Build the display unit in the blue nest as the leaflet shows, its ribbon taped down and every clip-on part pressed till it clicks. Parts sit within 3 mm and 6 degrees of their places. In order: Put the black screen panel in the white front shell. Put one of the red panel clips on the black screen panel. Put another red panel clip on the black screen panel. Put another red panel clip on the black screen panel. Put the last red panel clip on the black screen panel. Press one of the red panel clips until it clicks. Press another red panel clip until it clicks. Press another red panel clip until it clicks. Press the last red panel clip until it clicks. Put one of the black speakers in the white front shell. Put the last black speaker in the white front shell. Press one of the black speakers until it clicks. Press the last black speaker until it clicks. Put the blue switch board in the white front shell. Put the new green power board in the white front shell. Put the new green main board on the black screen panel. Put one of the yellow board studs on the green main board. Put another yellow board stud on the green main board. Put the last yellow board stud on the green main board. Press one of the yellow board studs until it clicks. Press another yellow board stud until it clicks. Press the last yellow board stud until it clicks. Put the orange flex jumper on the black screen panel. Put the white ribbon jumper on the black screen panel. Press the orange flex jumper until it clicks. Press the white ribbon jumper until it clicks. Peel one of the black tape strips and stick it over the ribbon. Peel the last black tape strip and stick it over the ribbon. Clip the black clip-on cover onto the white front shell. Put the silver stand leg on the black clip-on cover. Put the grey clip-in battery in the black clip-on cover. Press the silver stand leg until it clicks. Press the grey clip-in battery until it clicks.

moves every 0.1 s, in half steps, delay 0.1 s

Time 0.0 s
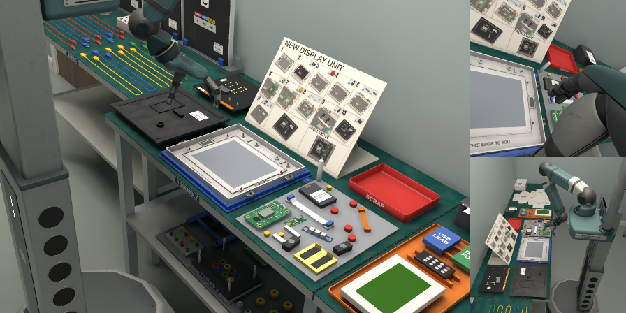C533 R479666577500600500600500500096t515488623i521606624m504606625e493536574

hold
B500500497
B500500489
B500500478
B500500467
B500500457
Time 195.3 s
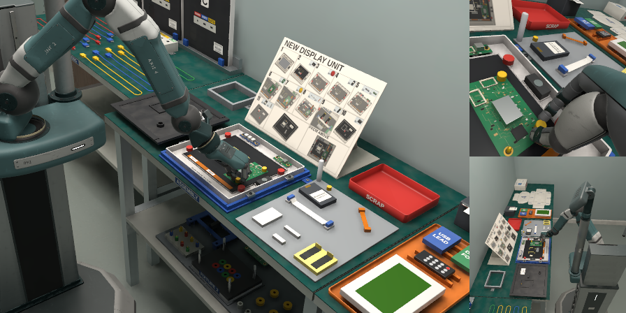C533 R510718568514594530591500458002t516535624i516560625m507544569e429595562

R500500500t500501500i500499500
Rt500499500i500501500
R500498500t500496500i500503500
Rt500495500i500505500
Rt499493500i499507500m500500502
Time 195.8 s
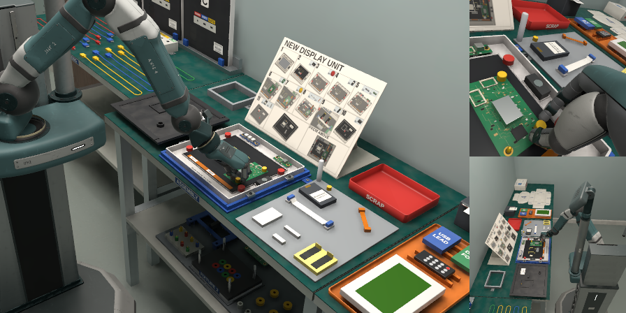C533 R510718568514594530591500458006t516531624i516562625m507544569e429594562

R500496500i499505500
R500482500i499502500
R505470498t500499500m500500502
R538472499m500500502
R574482499
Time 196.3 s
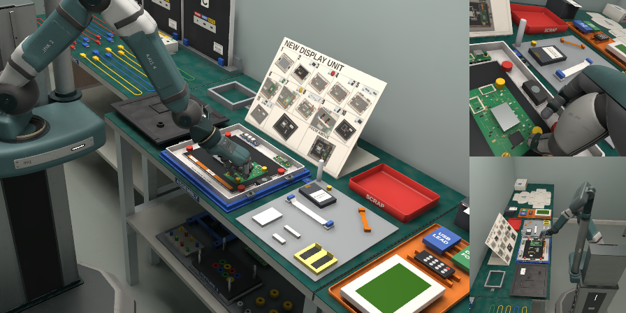C533 R514713568514594530591500458014t515526625i515567626m507543572e427593562

R605492499502502501500m499500502
R621496497503504499500
R626498495503504497500
R628500496m500500501
R624502494502502496500
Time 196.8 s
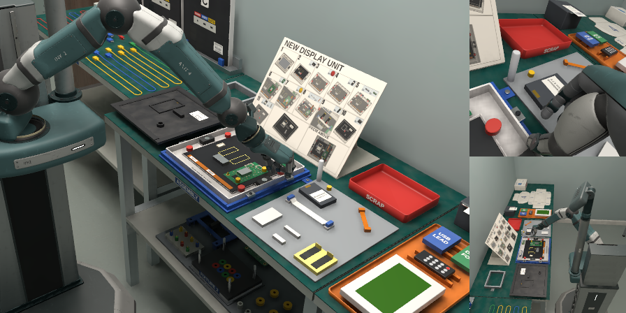C533 R546712567515594531590501456014t515526625i515567626m506543574e441609562

R615504495503504497500
R588512496
R558518496
R529512497
hold
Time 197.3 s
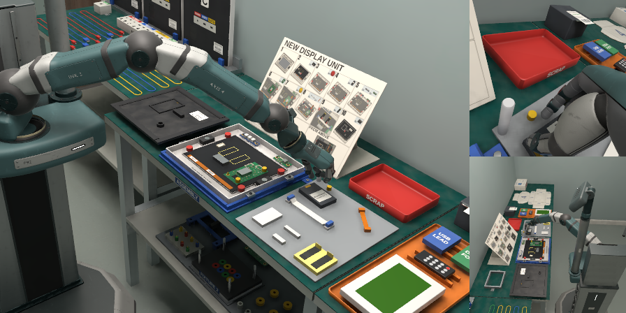C533 R566714567516593532589501454014t515526625i515567626m506543574e451628562

R501500498
hold
R504504500
R527514503501500498500
R548526505
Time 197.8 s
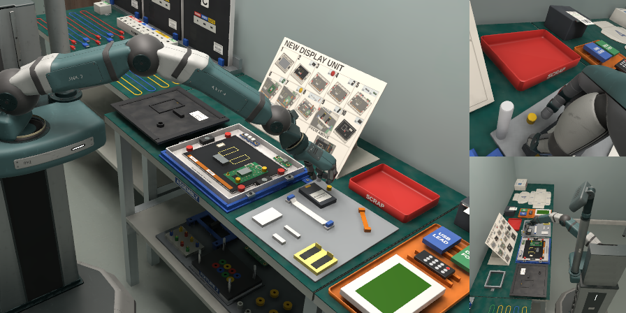C533 R569716567517593532589500454014t515526625i515567626m506543574e453632562

R535534504
R513528501
R500512500
R498504499
hold
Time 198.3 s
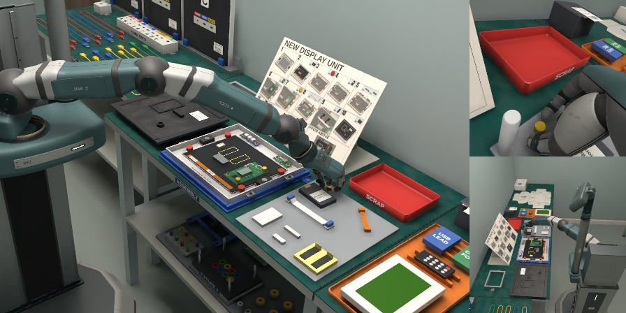C533 R574721567517593533589500454013t515527625i515567626m506543574e455643562

hold
Rt500505500i501494500
hold
Rt500506500i501494500
Rt499506500i500494500
Rt499506500i500494500
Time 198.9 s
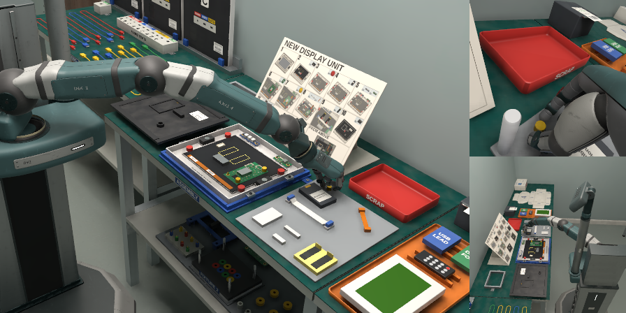C533 R574721567517593533589500454007t516530625i516561626m506543574e455642562

Rt499507500i500494500
Rt499504499
R501504498t500507498i501495498m500500499
R501496498m500500497
R501480498t500510498i501494498
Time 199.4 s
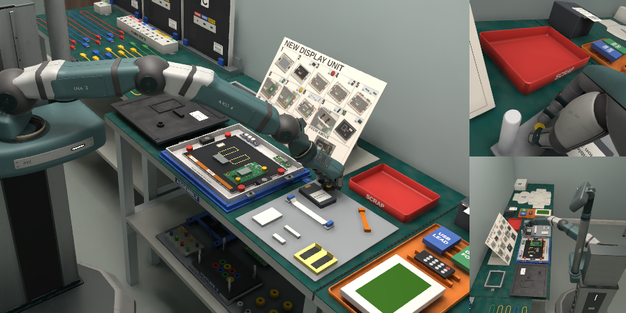C533 R574721567517593533589500454003t516532625i516557626m506543574e455642562

R488464502m500500497
R464458504
R431464508500498500500t501507498i501492498m500500497
R397480513
R376492517500498500500
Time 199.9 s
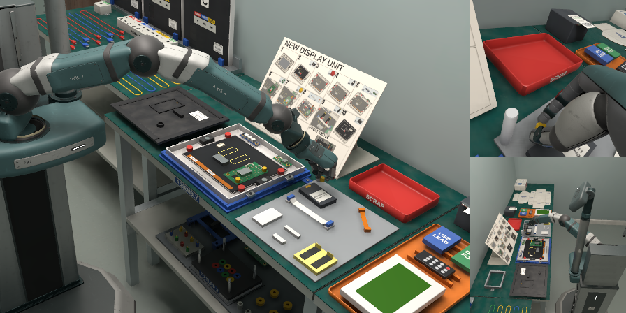C533 R563713568517593533589499455002t515534625i516558626m506544569e448620563

R368496518499496502500
R366500519
R365502521501496503500
R368500520499496502500
R372500520499496502500
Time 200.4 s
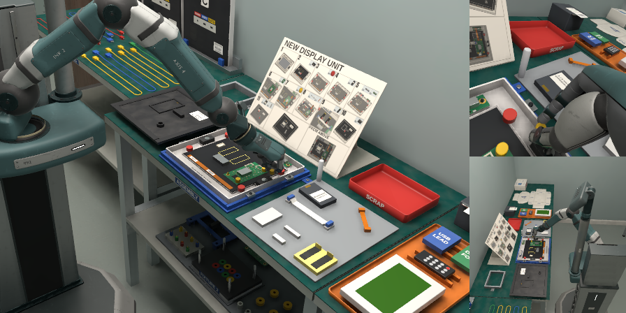C533 R527712573517593533590499457002t515533625i516557626m506544568e431597564

R390502518501496503500
R418502515
R448502510499498502500
R478500506
hold
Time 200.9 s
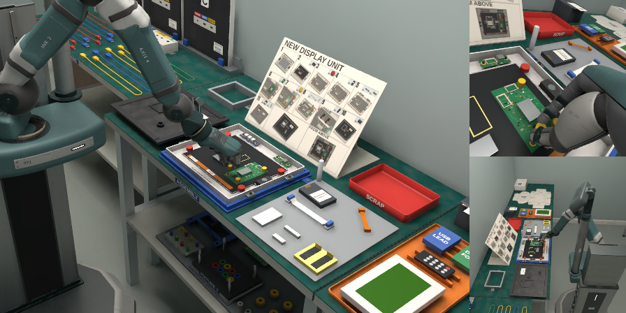C533 R504712576515593533591499459002t515533625i516557626m506544568e422589566

hold
hold
hold
R502510501500500500500
R502522501
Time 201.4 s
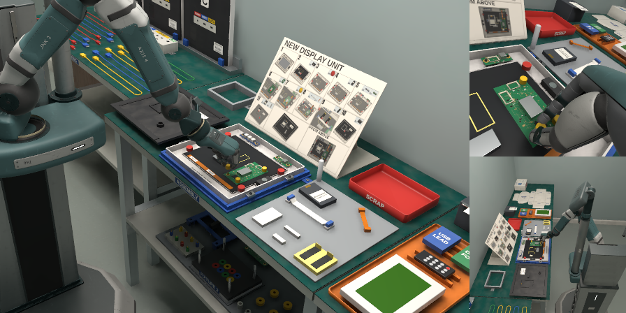C533 R504713576515593533591500460002t515533625i516557626m506544568e423590566

R502528501
R500526500
R498516499
hold
hold
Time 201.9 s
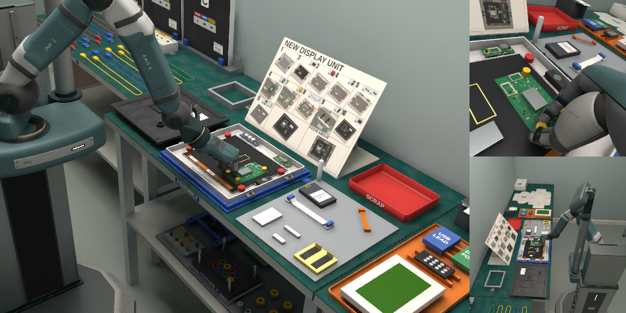C533 R504718577515593534592500460002t515533625i516557626m506544568e427593566

R500502500t501504499i501496499
R500500500t499500500i500499500
Rt500498500i500502500
Rt500496500i499504500
R500500500t500491499i499512499m500500502
R500496500i499512498
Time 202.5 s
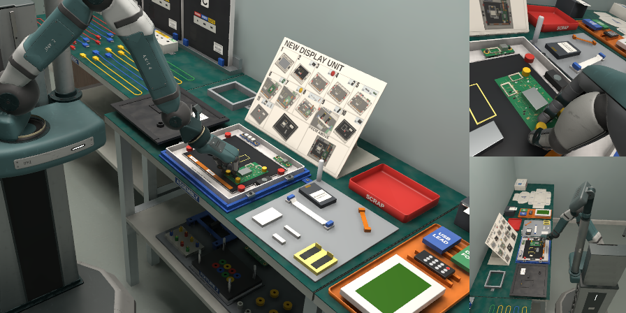C533 R504718577515593534592500460006t515530625i516559626m506544568e427593566

R500482500t500497499i499512498m500500502
R500472500t500501500i500505500m500500502
R498478499i500499501m500500502
Ri500497501m500500502
Rm500500502
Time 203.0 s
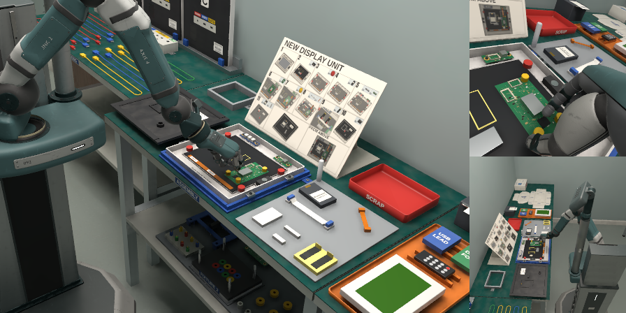C533 R504713577515593534592500460015t515526625i515570625m506543572e423590566

Ri500498500m500500502
R500498500499498502500t500494500i500505500
R491494501491490507500t500482500i500517500
R480492500483480514500t500471500i500528500
R473490502478470521500t500467498i500530499
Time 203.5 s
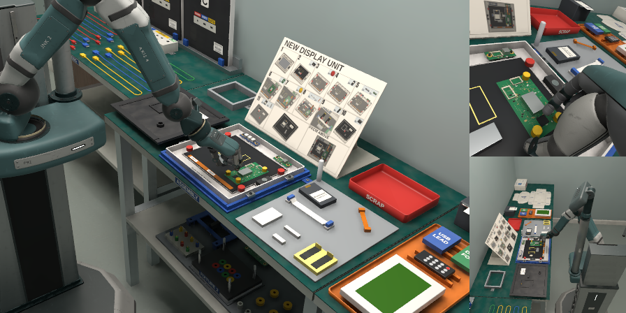C533 R502713576507596528594503467037t515511625i515583626m506543574e422589566

R469488502475464524500i500522498
R466488503474460526500
R466488503476458527500
R469490502481462524500
R475492502486470518500
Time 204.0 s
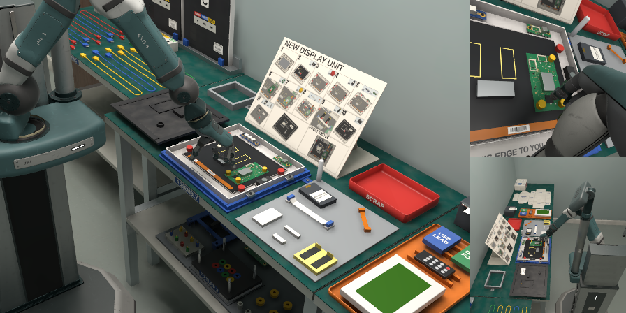C533 R492710576479598503598521500071t515488623i515604624m506543574e417586567

R486506503492482509500
R496518500498494506500
R497526497499500506500
R493528495501502509500
R487536495499502513500
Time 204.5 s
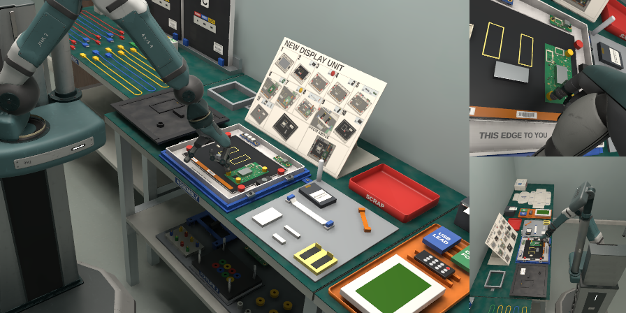C533 R490712576473596498596527507071t515488623i515605624m506543574e419587567

R488544493499502517500
R488546493
hold
Ri501499501
R493542491
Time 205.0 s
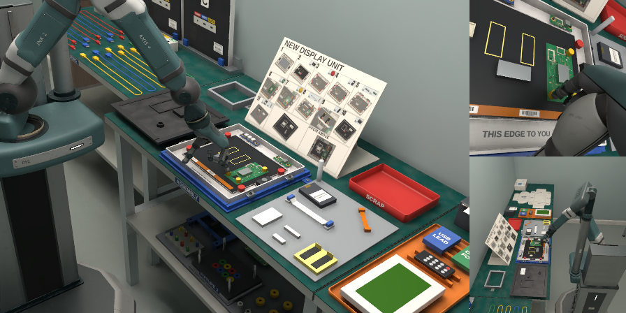C533 R489713576476597498597524506072t515488623i514607623m506543574e420587567

R495538491i502498501
R500516496498500514500
R508494497499500506500i502497501
R520480484499504506500
R526474470499508506500
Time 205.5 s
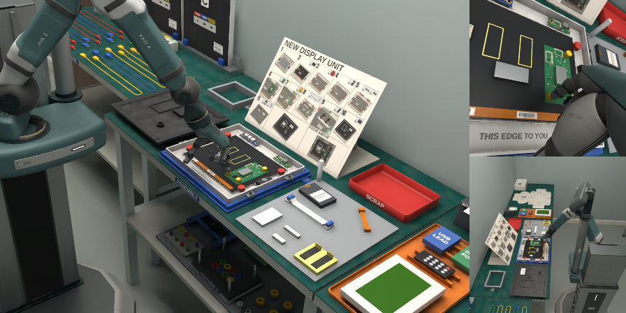C533 R491711575476597499597524506071t515488623i516604624m506543574e418586566

R529484462500508504500i499501500
R530498465500508504500
R518512477i499501500
R505520489
R496526494500500504500
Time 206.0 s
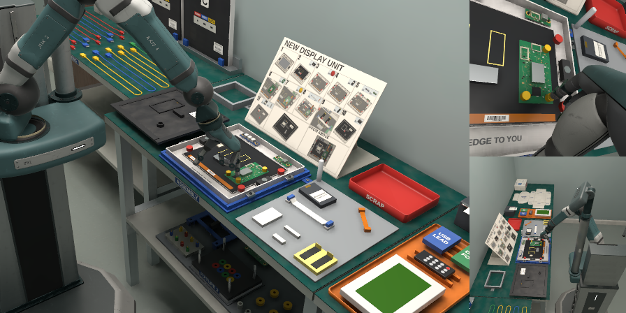C533 R496711568473596500596527501071t515488623i515605624m506543574e422589564

R493528497501502509500
R489536495500502511500
R486544492500500515500
R486546492
hold
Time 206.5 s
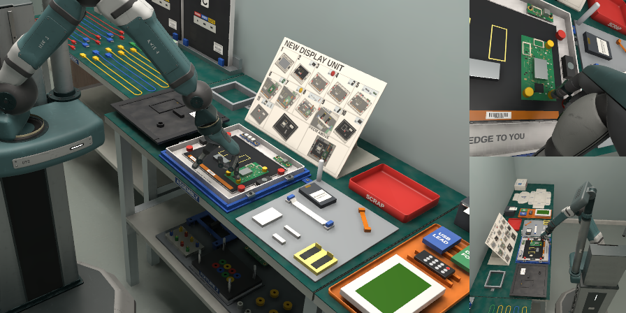C533 R496713568474597500597526500072t515488623i515607623m506543574e423590564

R490544493500502520500
Ri501498501
R491542492i501497501
R492538492
R498516495500500515500
